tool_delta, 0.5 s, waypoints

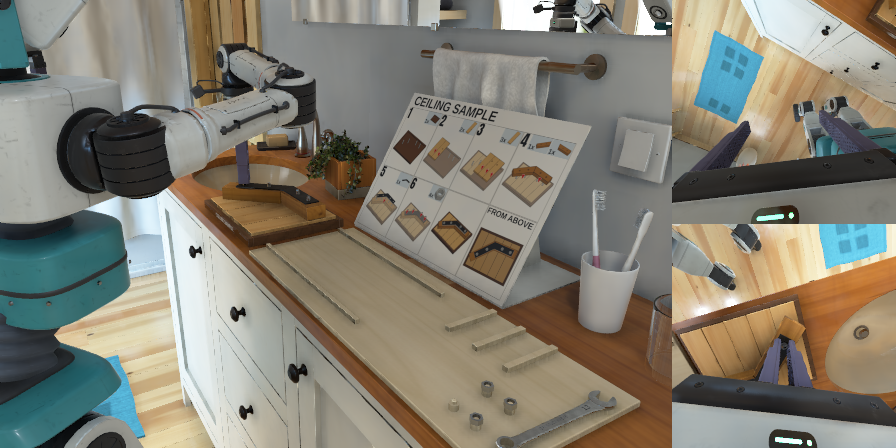R -212 362 1246, 0 100 1, -9 -1 100, 13. L -649 216 1182, 1 100 0, 90 -1 -43, 128. Base. Camera 439, 0 36 93, 100 1 0

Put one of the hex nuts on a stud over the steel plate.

R500499501500500624498 L500500500 B500500500
